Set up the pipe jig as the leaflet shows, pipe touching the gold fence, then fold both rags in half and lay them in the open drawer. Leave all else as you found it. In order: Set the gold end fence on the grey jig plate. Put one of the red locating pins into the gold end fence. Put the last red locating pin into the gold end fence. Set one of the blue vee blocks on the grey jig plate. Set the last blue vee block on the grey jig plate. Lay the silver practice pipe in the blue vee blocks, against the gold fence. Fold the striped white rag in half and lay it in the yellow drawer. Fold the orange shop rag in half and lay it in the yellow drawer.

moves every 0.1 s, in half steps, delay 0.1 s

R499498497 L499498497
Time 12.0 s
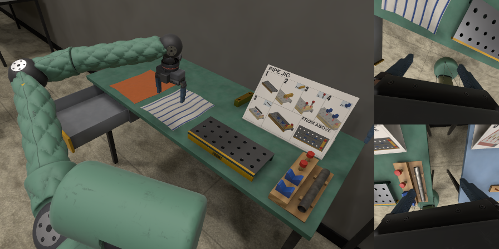C540 R676643394500600500583500444110e664608269 L493647467500600500583500444110e371611439

B500503498
B499509493
B499519486
B498529479
B498538473
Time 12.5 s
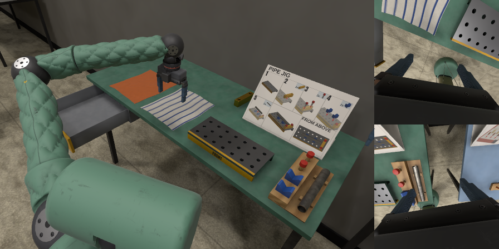C540 R673643389500600500580500440110e657608266 L495647470500600500580500440110e371611446

B498546467
B498552462
B498558457
B498561455
R498496499 B498563454
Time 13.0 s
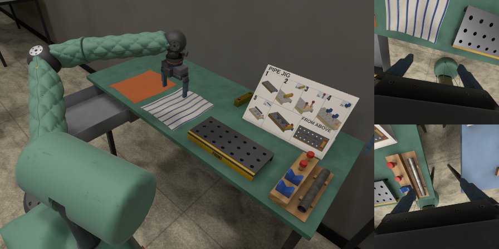C540 R664643376500600500572500430110e631608256 L498647481500600500572500430110e373611475

B497564453
B497563454
B498561456
B498558458
B498550463
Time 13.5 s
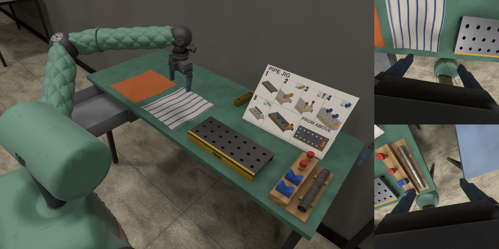C540 R649643362500600500558500419110e598608249 L504647494500600500558500419110e380611508

B498543468
B498537473
B498528479
B499517487
B500508494
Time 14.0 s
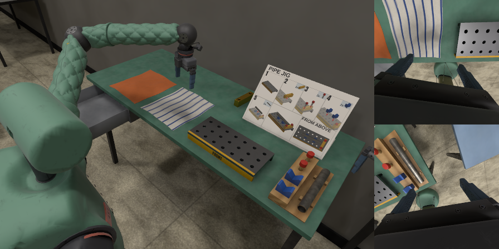C540 R643643356500600500552500414110e580608247 L508647499500600500552500414110e386611525

hold
hold
hold
hold
R493502514500500500497 L510502508
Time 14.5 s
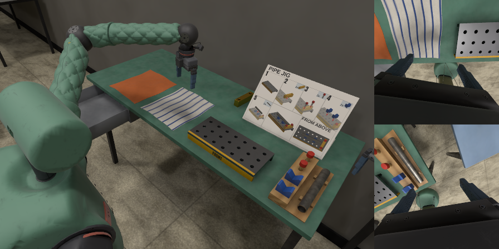C540 R643643356500600500552500414110e579608247 L508647499500600500552500414110e386611525

R491510531500498500488 L531508515500498500493
R487522555500496500500 L557516529
R482528574500496500491e521500565 L577524539500496500487e577490500
R476532589500494500500e523498578 L585526546e586488497
R474532595500494500490e522502585 L589526547501496498495e591492495
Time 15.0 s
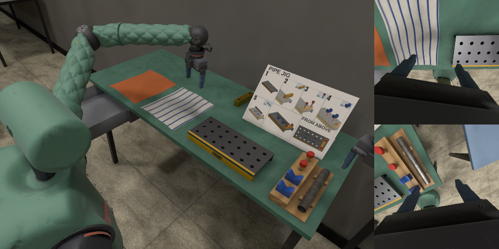C540 R639649372500600499554500416089e583608259 L524652508499600499554500416097e399609525

R474534595501494498500e522508587 L589526547501494498500e596498494
R472532594501494498490e520508590 L591526548503494499495e601502492
R472534596502494501500e519510594 L595526549503494499500e607506488
R475534593502494501491e516514595 L593528549501496498494e605510485
R475534597e515516599 L595528549501496498500e609516482
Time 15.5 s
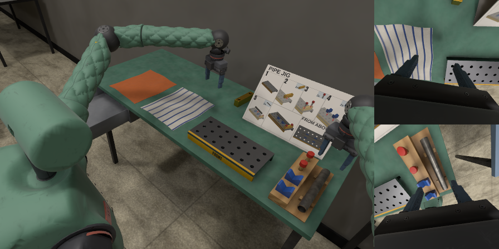C540 R633659398500600500559500419060e587608279 L549660521499600499557500418081e422609522

R476536589501494498496e512518596 L593526549503496499495e612516479
R479544571e512524579 L593526549503494499500e618520473
R486552544e511532557 L592526546501494498494e618526468
R493548519502498501500e510534536 L594526545501494498500e624534462
R499540504e509530522 L594524545503496499495e629538455
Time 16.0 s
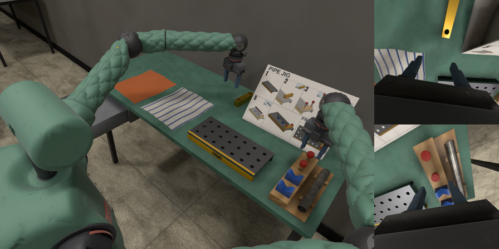C540 R629672414500600500562500421056e589613292 L574668534500600499561499421070e447613516

R499528496 L592526546503496499500e634542447
R498518495 L587528547503496499497
R497510497 L571538539503496499500
R498506499 L554548528
R498500499 L527548514
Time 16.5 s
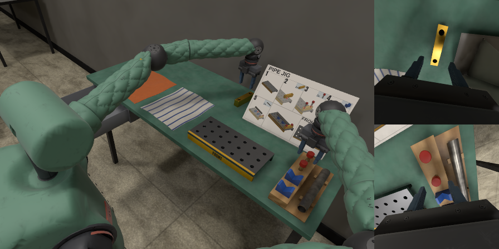C540 R629678414500600500562500421056e590615292 L596680546499600500564500423062e473623505

L507542505
L496532501
L496522499
L499512497e533522480
L499506497
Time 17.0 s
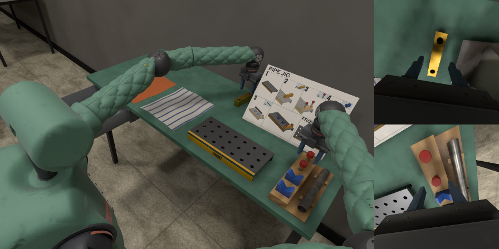C540 R629677414500600500562500421056e590615292 L596687546500600500564500423062e475627505

hold
hold
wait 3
R497494497
hold
hold
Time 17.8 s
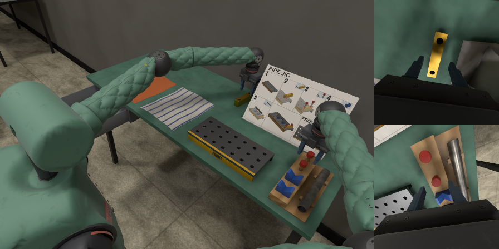C540 R629677414500600500562500421056e590615292 L596688546500600500564500423062e475627505

hold
R498510499 L494510498500498500500
R497522501500502500500 L492526497
R497536501 L492540497
R498540499e507526522 L495544496
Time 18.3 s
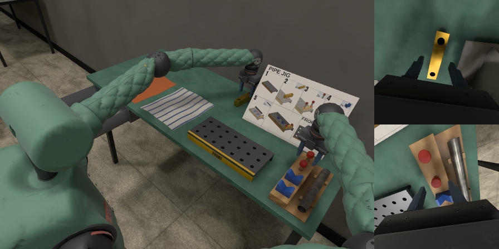C540 R628683414500600500561500421056e591617292 L595694546500600500564500423062e474629506

R499534497 L495538496
R498520499 L497526497
R499512497 L497514497
R499506497 L497506497
hold
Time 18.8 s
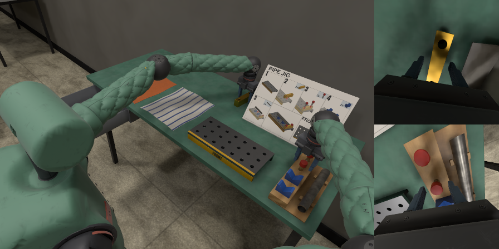C540 R629688414500600500561500421056e591620292 L595700546500600500564500423062e473633507

hold
R498496499500500500460 L498496499500500500460
R498496499500500500460 L498496499500500500460
R498498499500500500460 L496498499500500500460
R499498497500500500460
R499496497500500500471 L497496497501500498461
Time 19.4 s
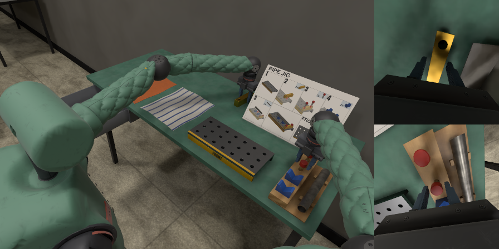C540 R629688414500600500561500421027e591620292 L595700546500600500564500423030e473633507

hold
hold
hold
hold
hold
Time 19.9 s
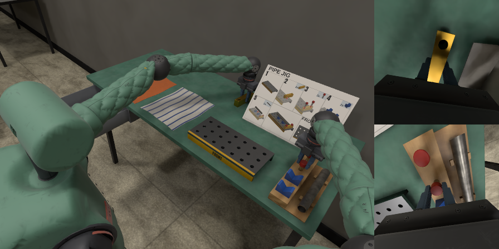C540 R629688414500600500561500421027e591620292 L595700546500600500564500423030e473633507

L499478497
L496458499e528496481
L480434501500498500500e513480488
L463418503
L432432511
L406458513500498500500
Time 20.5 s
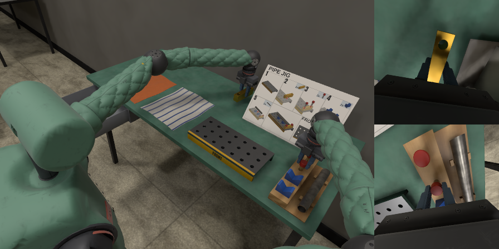C540 R629688414500600500561500421027e591619292 L588686547500600500565500424030e464624511

L393474508e415490541
L395474492e414486537
L425478454500498500500e441490523
L458482417499496502500e469492508
L491488390e504492495
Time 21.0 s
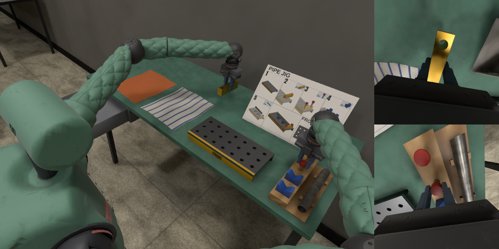C540 R628688414500600500561500421027e591620292 L567682543501600500566500425030e440619521

R501498496 L512492385499498502500e528494489
L521494389500498500500e542496485
L524496387498498499500e545496482
L523496385498498499500e547496481
L521494389e550496480
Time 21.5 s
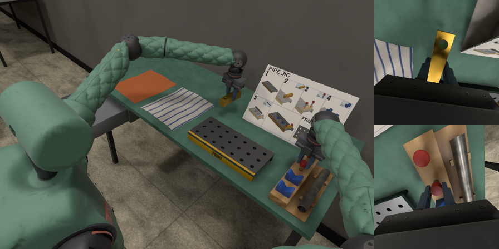C540 R629688414500600500561500421027e591620293 L570682514500600500568500427030e443614518

L521492389500498500500e553494477
L522494387e556494474
L522494387500498500500e559496472
L521494390500498500500e560496471
L520494392500498500500e560496469
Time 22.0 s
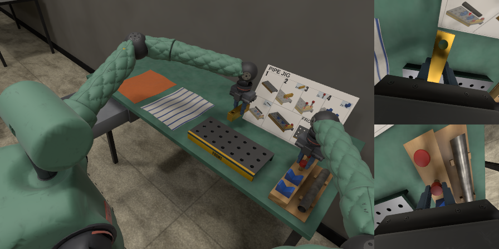C540 R629688414500600500561500421027e591620293 L577682482500600500569500428030e453610513

L520494392500498500500e564498466
L521494390e564500464
L520494392498498499500e566498460
L520494392e566498458
L519494390500498500500e568498454
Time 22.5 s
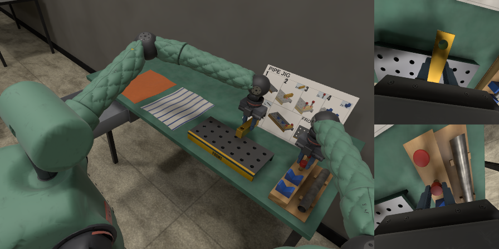C540 R629688414500600500561500421027e591620293 L582682457500600500571500429030e466607504

L519494390500498500500e568500452
L519494394e567502450
L518494404500498500500e562504452
L513496422e553506460
L508504443e543512471
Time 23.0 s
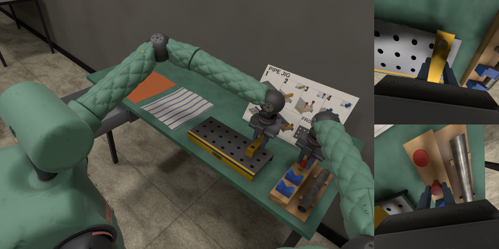C540 R629688414499600501561501421027e591620293 L588681428500600500572501431030e480604492

L503514467499498497500e532520482
L501518485e522524491
L499514497e517522495
L497506501
L496500499
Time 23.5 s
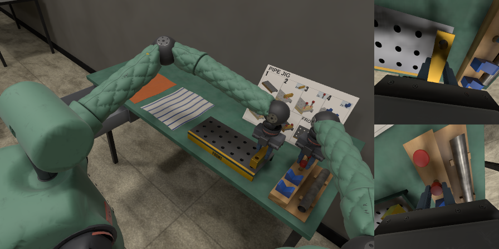C540 R629688414499600500561500421027e591620293 L589686423501600500573500431030e483605490

L496498499
hold
hold
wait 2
L497492501
L495490502
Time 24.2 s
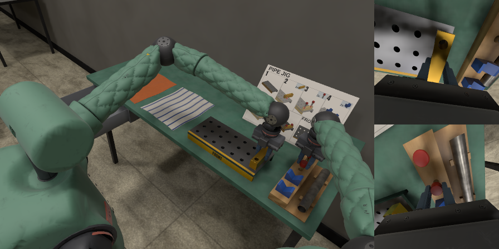C540 R629688414499600500561501421027e591620292 L589687423501600500573499431030e483606490

hold
hold
L496494499
hold
hold
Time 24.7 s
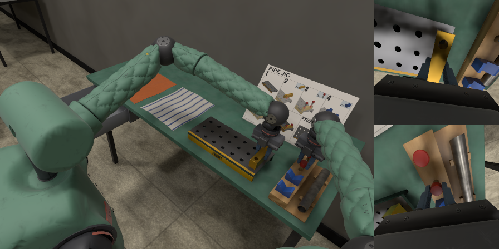C540 R629688414499600500561501421027e591620293 L588686423501600500573499431030e483605490

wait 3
L494502506500502500500
L490510509499502502500
L491512507
L493510502
L496506501
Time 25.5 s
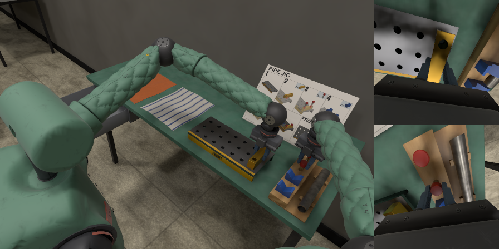C540 R629688414499600500561500421027e591620293 L587689424500600500572500430030e482607492

hold
L497498501
hold
hold
L497494501
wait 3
R496484499 L496498499500500500532
R496470499 L496494499
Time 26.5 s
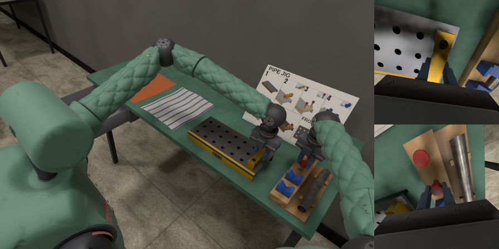C540 R629688414499600500561501421027e591620292 L587690424500600500572500431031e482608492

R497448501 L496482499
R497430501 L497464501
R492412504e492470523 L497438503
R485410507500504500500e489466524 L494418511
R479430511500518500500 L483414536500490500500
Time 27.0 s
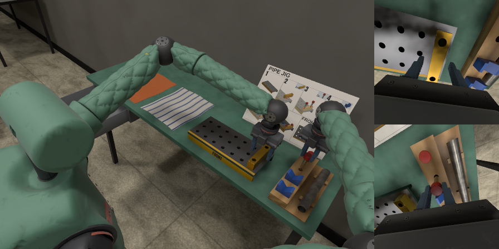C540 R628672414500600500561500421027e589611293 L587681425500600500572500431062e480603492

R476462513498532499500 L472430564500478500497e461478520
R472482518498538499500 L468444588500472500500e450484531
R470488519500538500500 L466460594500472500500e452494534
R468490518500538500500 L463466597502470501500e449500535
R466490517500538500500 L463466595502470501497e450500531
